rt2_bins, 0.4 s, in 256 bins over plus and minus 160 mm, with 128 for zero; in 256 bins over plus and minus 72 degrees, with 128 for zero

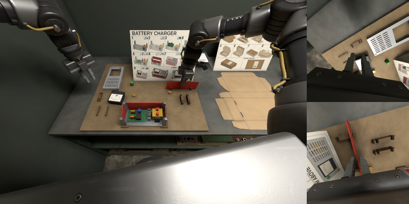R 549 -282 77, 0 0 -100, -98 19 0, 16. L 589 230 166, 0 0 -100, 59 -81 0, 21. Base. Head -11 55. Camera 121 -14 544, 56 -11 -82, -19 -98 0

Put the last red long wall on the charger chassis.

0 128 128 128 128 128 128 255 128 128 128 128 128 128 207 128 128 128 128 128
